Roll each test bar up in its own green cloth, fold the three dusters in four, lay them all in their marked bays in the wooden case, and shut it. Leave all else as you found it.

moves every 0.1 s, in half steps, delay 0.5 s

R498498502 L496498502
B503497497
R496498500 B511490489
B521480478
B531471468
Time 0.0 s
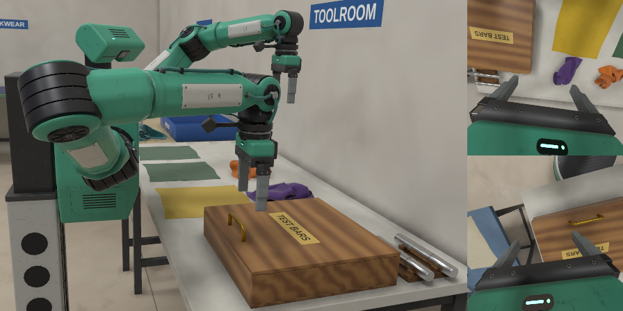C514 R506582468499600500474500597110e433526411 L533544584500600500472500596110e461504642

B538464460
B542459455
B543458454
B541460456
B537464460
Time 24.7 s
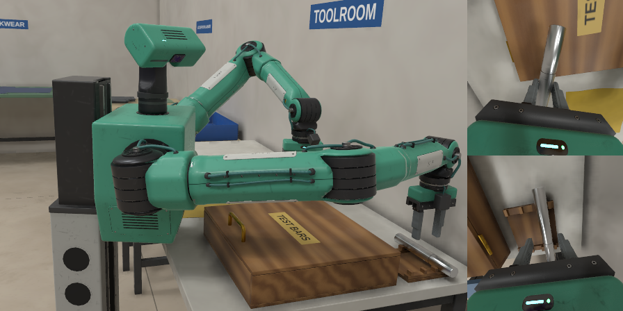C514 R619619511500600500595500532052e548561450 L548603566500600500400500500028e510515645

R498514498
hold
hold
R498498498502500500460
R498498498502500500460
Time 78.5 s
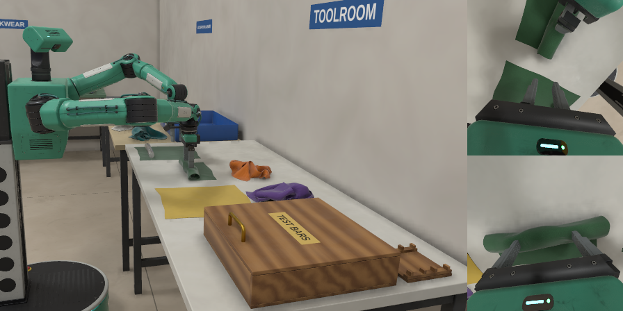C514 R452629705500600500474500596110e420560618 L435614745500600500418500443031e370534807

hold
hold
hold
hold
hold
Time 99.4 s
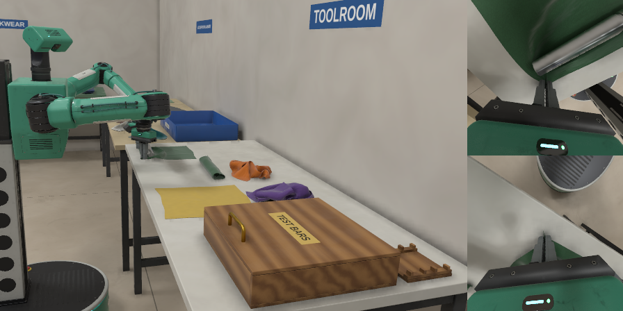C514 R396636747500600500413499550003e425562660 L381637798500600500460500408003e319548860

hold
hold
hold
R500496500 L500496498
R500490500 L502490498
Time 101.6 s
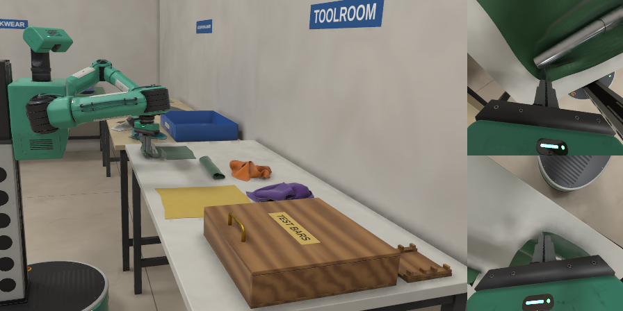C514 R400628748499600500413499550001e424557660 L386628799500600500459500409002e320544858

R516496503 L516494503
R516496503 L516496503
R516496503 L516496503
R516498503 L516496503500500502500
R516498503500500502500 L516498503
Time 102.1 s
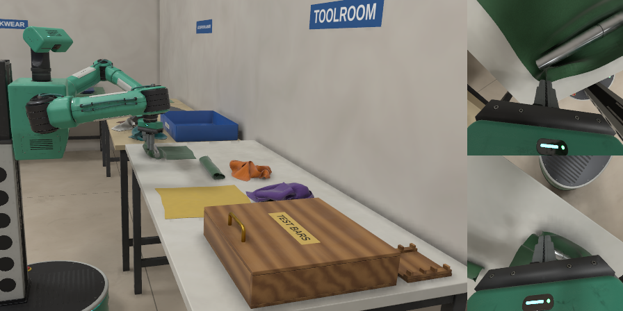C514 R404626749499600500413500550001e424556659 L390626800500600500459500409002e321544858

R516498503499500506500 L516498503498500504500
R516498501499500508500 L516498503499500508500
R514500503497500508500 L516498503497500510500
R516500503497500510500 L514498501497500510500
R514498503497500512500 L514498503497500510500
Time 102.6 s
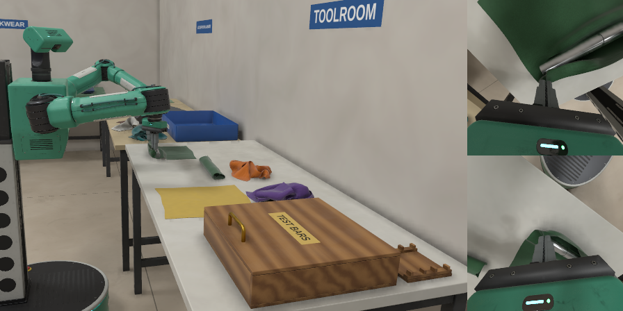C514 R408625751499600500413499550001e424557660 L394625801499600500459500409002e324544856

R514496501497500512500 L514498503497500512500
R514498501497500512500 L514500503497500514500
R514500501497500514500e499510512 L514500503497500514500e534500481
R514502503495500514500 L514500503497500514500
R514500503495500516500 L514500501495500516500
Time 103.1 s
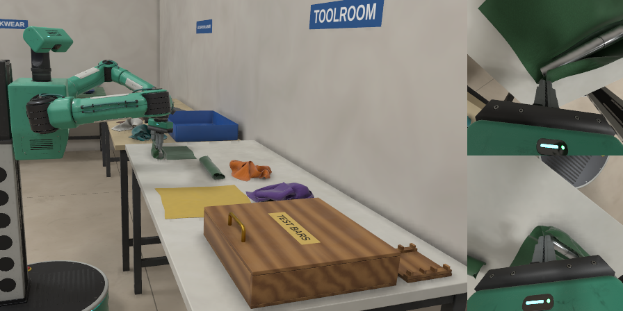C514 R413626752492600498414494550001e424560661 L399625802492600498460495409002e329545854

R512502501496500518500 L514502501495500516500
R512502501498500518500 L514502501495500516500
R512504501495500516500 L512502501496500518500
R512504501495500516500 L510504501496500518500
R512508503496500518500 L510506503496500518500
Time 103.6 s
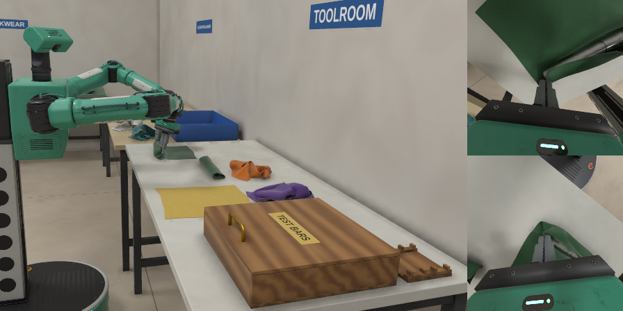C514 R417626753479598494415485550001e425562663 L403626804479598495461487409002e336545851

R512508501496500518500 L510508501496500518500
R508506499495500516500 L510506501495500516500
R506504499497500512500 L506504499497500512500
R502502500 L502502498
hold
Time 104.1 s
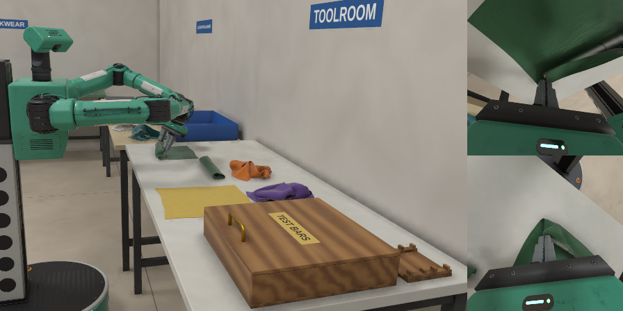C514 R421627754463592490419473551001e424568668 L407627805463593490464476410002e345549846

R496498498500500500500 L498498498500500500500
hold
hold
hold
hold
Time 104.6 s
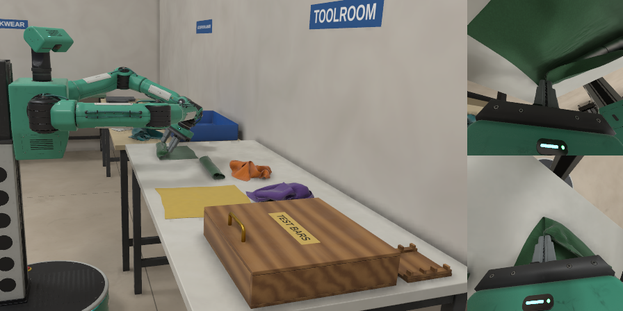C514 R424629755452587487423464552001e423572672 L410629805452587487467469411002e351553842

hold
R500498496
R502500496 L500500500
R504502498500500502500 L502502502500500502500
R504504498 L504504502
R506504497498500502500 L504504502498500502500
R506504495498500502500 L502504502498500504500
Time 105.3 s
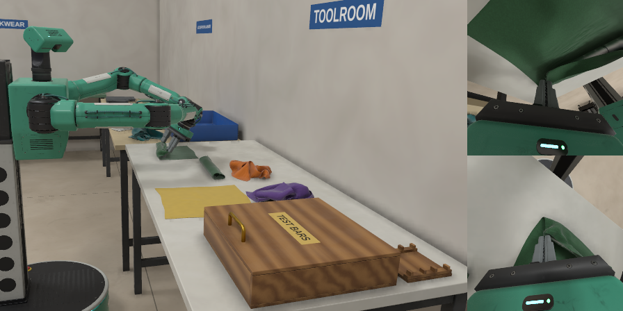C514 R423629755452587487423464552001e423572672 L409629805452587487467469411002e351553842

R504502496500500504500 L502502502
R504502496 L502502502
R504502498 L502502502
L500502500500500502500
hold
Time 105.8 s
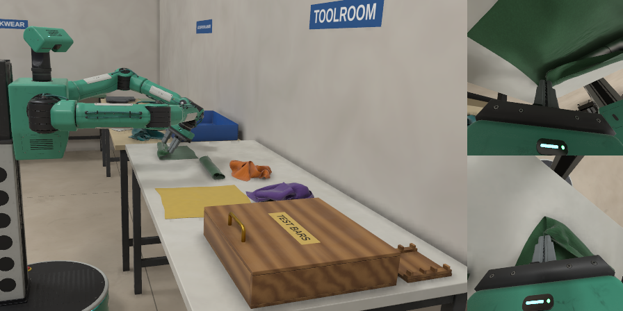C514 R425630755450586487423464553001e423573673 L410630806451586487468468411002e352554841

L498498498
hold
hold
hold
R500498496498500500510 L498498498500500500510
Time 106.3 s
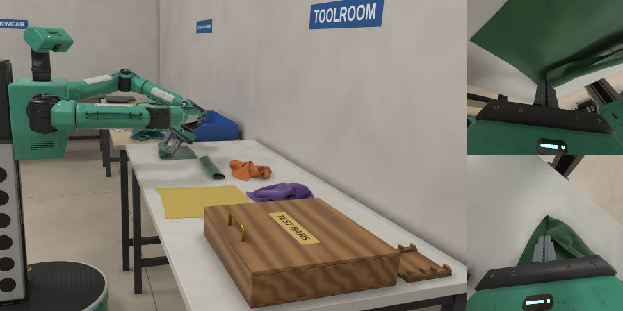C514 R426631754449585487424462553001e423574674 L411631807449585486469467411002e354555840

R500498496498500500508 L500498498500500500507
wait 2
R498498498502500500509 L498498498500500500509
hold
R500498498
hold
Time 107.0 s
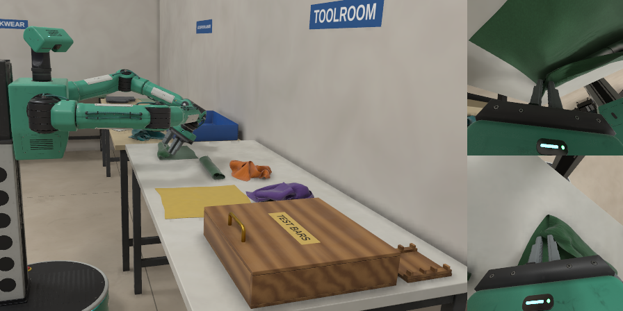C514 R426631754449585486424463553009e423574674 L411631807449585486469466411012e354555840

R500498498500500500508 L500498498502500500509
hold
R502496500 L504494500502500498503
R508490501502498496500 L508490501502498496500
R514484501503498492503e499482508 L514484503503496494504e506502495
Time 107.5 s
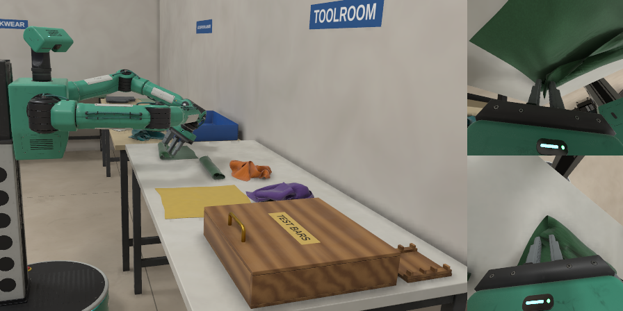C514 R426631754449585487424462553018e423574674 L412631807449585486469466411017e354555840

R520478500505498490500 L519478506505496490500e503486494
R520476500505498488500 L519474506507494485503
R518474498505496486500 L516474503509494485500
R512476495507494483505 L510478499507490485509
R505478491507492483500 L504478496507486487500
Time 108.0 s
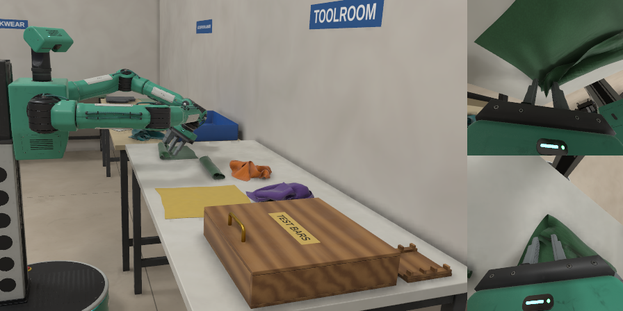C514 R427630755450585486423463552026e423574674 L413630807450585487469468411029e354555840

R501478484507488483503 L499480490509480487509
R498480476508484481500 L496480482509476487500
R499478470510484481503 L496480478509474485509
R497478466510484479500 L496482474511472483500
R495480464508484479504 L495482470511472483510
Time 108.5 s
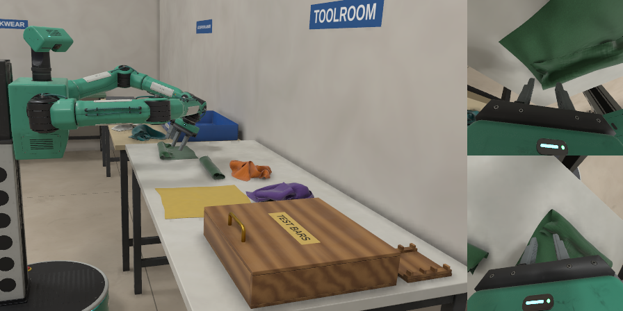C514 R432624755461591489418470548034e423567672 L417625809461591489471477407045e352550840

R495480464508482479500 L493482470511472483500
R497482466508484481503e500478454 L493482470511472483509e488470495
R497482468509486483500 L495482470511472485500
R496484472507488485503 L496484472509474485509
R496488478505490488500 L496486474509476485500
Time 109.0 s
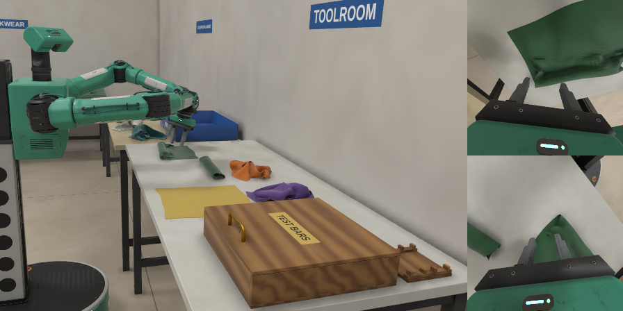C514 R432619749479597493408482534040e425561661 L417620805476597491490488401063e346544843

R497492486503494492500 L494490480507480487509
L495490484505484491500
L497494488504490496500
hold
L498498498
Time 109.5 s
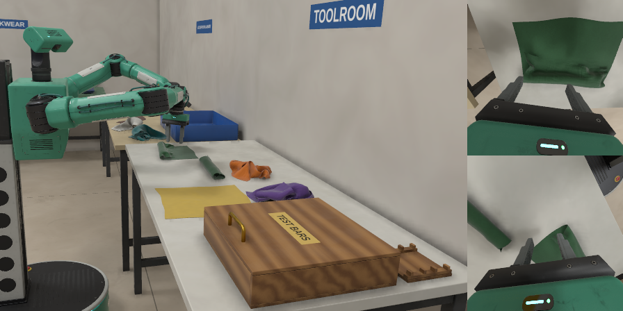C514 R432615741496600499402496520050e424556649 L416616797492600496515497401091e341536843

R498498498
hold
hold
L503510484500500500503
L505524467500500500507
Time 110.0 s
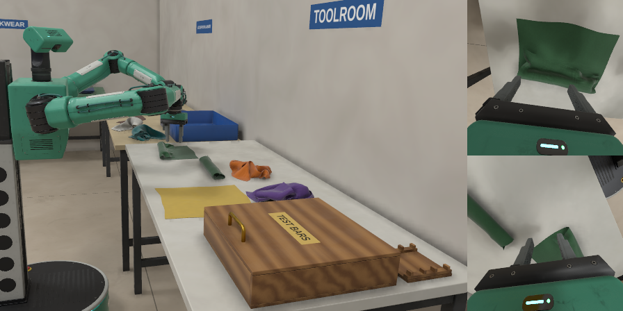C514 R432614739500600500402500517050e424555646 L416614793500600500527500404100e340532842

L508536457
L510540455500500500503
L507538461
L503532470
L498526482e519506486
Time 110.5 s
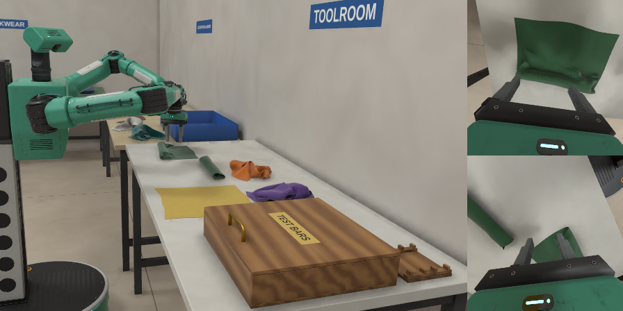C514 R431614739500600500402500518050e424555646 L416616792500600500527500404107e341532841

L495520492e511502491
L496516496e508508497
L496514496e508512499
L496512496
L494508497
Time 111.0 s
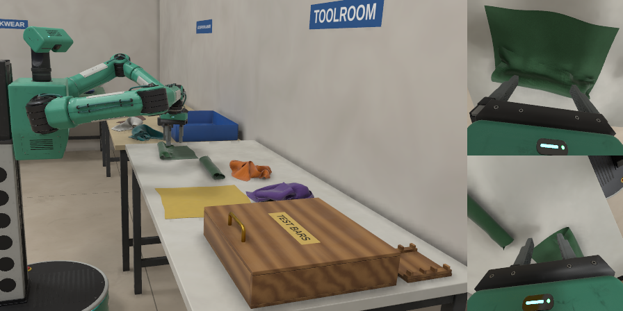C514 R432614739500600500402500517050e424555646 L418626782499600500527500404110e350536836

L486506495
L479506494
L475506494
L475506494
L475506494
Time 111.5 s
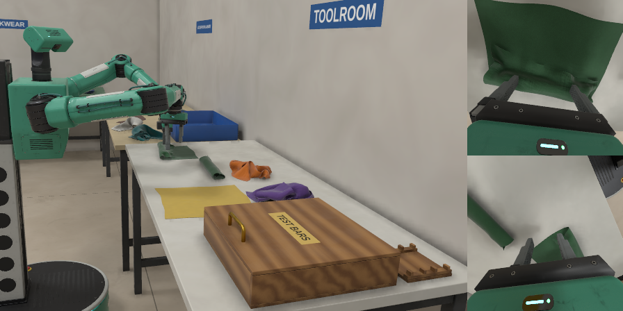C514 R431614739500600500402500517050e424555646 L418630781500600500527500404110e351536835

L475506494
L473506492
L473506492
L475506494
L479506494
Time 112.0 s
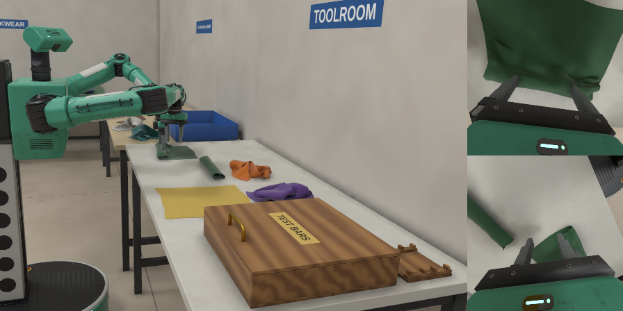C514 R431614739500600500402500518050e424555646 L413630780500600500527500404110e350535836

L484506495500500500500
L488506497
L492506497
L494506499
hold
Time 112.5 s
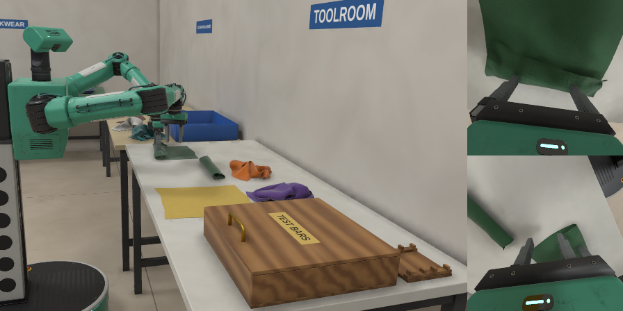C514 R431614739500600500402500518050e424555646 L407629778500600500527500404110e347534838

hold
hold
L504506502
L510506503500498500500
L514506503
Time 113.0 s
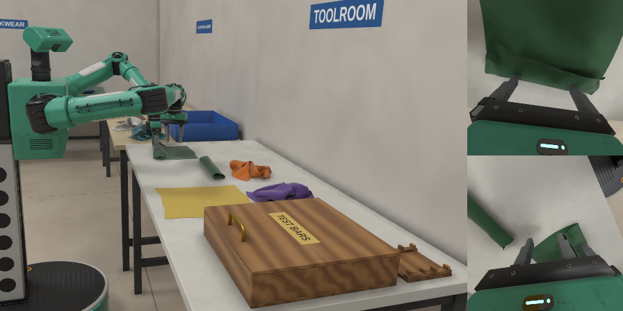C514 R431614739500600500402500518050e424555646 L405630778500600500527500404110e346534838

L516506505500498502500
L517506507
L517506507500498500500
L519506506500496500500
L519506506
L519506506
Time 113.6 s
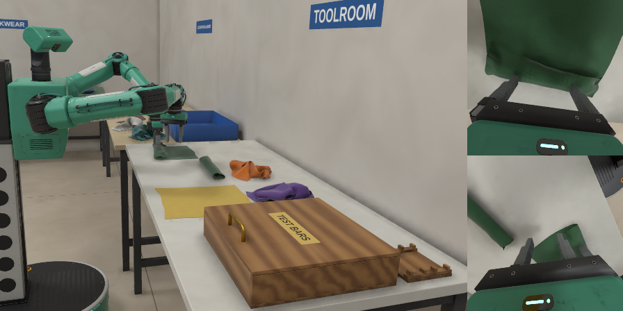C514 R431614739500600500402500518050e424555646 L407629778501600501527500404110e347534838

L517506507500498500500
L519506506500496500500
L517508507
L517508507498498500500
L516510505498498500500e511508493
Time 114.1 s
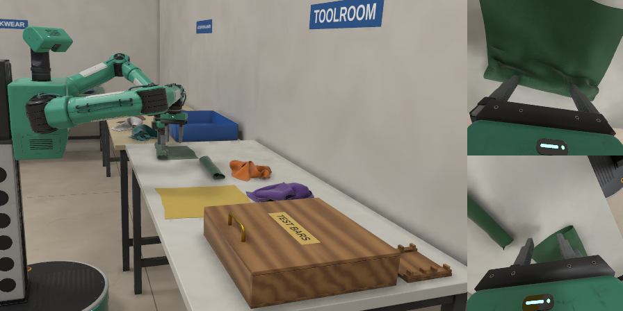C514 R431614739500600500402500518050e424555646 L413630780500600500529500404110e349536837

L516510505
L512512505498498498500
L506510503
hold
hold
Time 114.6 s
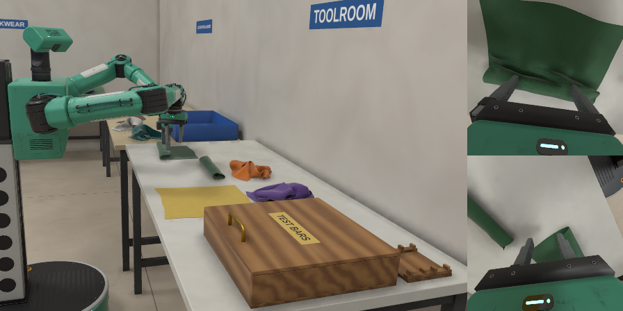C514 R431614739500600500402500518050e424555646 L418630781499600501531501405110e352537835

hold
L500484498498504500500
L498468498498508500500
L477462494
L453468486
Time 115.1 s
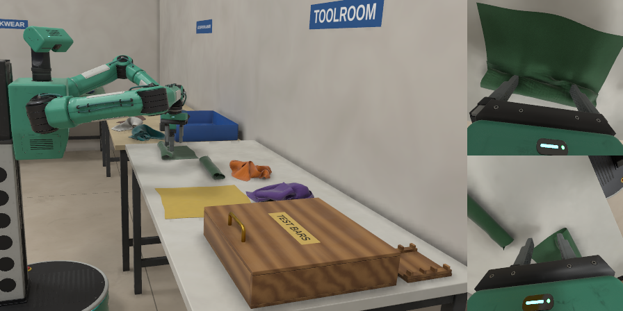C514 R432614739500600500402500517050e424555646 L421632783500600501532501405110e353538834

L442488481
L444510483
L465522489
L490522497
L502518500
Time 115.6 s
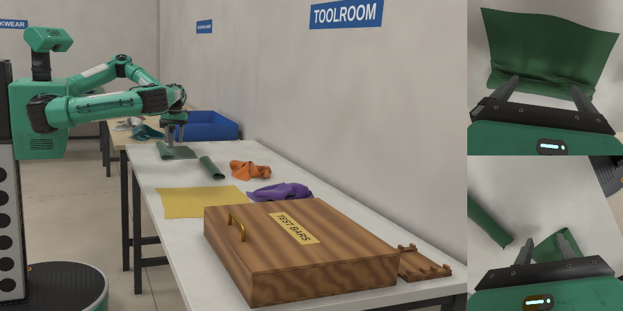C514 R432614739500600500402500517050e424555646 L419627782500600500529500404110e351536835

L504514502
L510506503
L518500504
L523498506e513502489
L523500506
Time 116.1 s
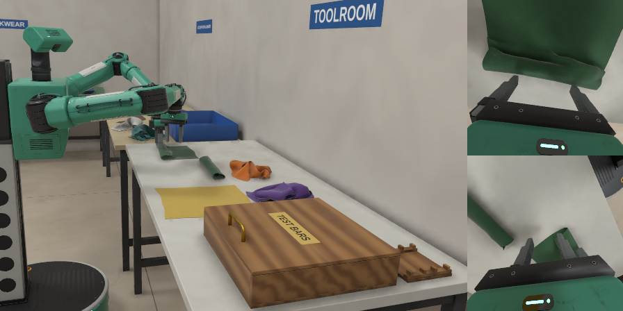C514 R431614739500600500402500518050e424555646 L409628779500600500529500404110e347534838

L523504506
L523506506
L521506506
L521508506
L523508506
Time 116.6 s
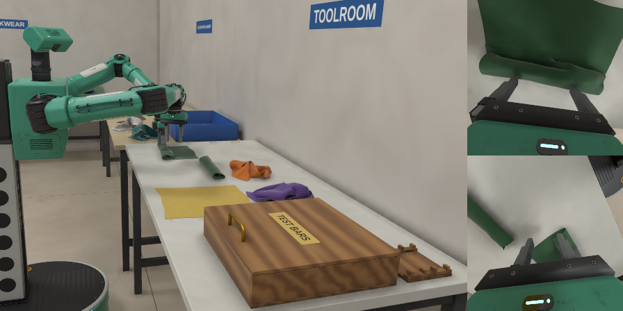C514 R431614739500600500402500517050e424555646 L413630780500600500529500404110e349536836

L521508506
L521508506
L521508506
L521508506
L523508506
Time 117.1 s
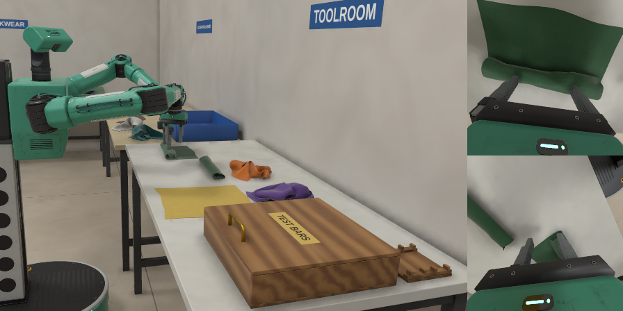C514 R431614739500600500402500518050e424555646 L419629782500600501529501404110e352537835

L523508506
L521508506
L521508506
L518508504
L512502503
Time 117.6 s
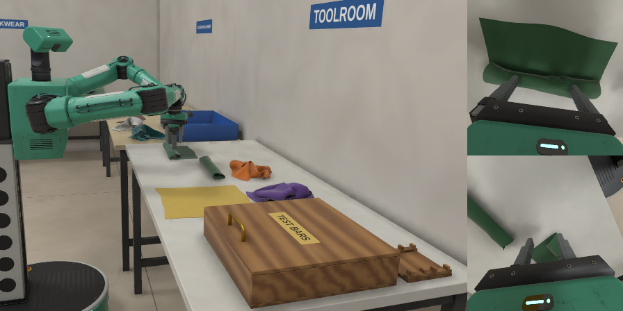C514 R431614739500600500402500518050e424555646 L425629784499600501529501404110e354539833

hold
hold
hold
hold
hold
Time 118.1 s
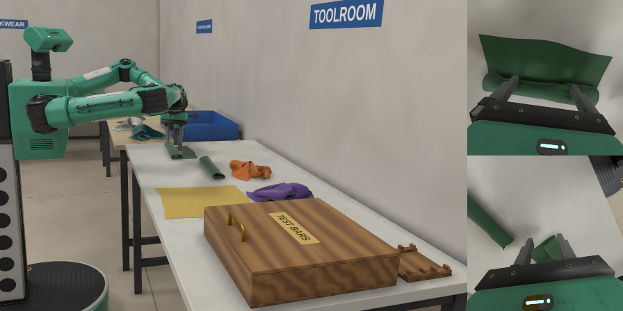C514 R432614739500600500402500518050e424555646 L432631785499600500529500404110e357542831

hold
L500484500
L496470498
L475464492
L452470484
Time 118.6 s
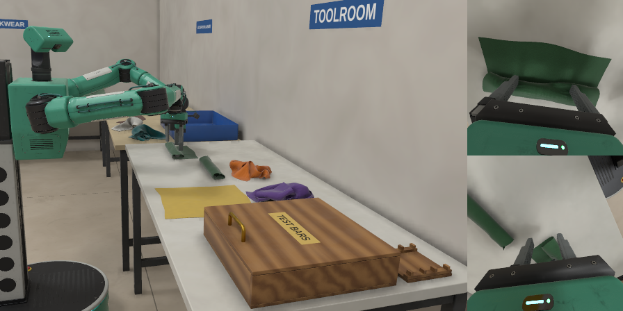C514 R431614739500600500402500518050e424555646 L432631786500600500529500404110e358542831

L438490481e477478512
L440510481
L463520489
L490522495
L502520500
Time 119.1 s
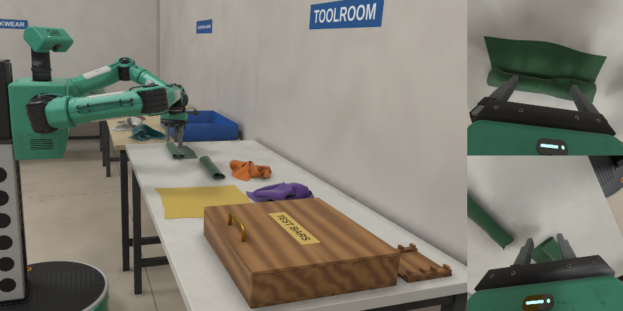C514 R432614739500600500402500518050e424555646 L430626785500600500529500404110e356539832

L504514500
L510506503
L516500505
L520498504
L523498506
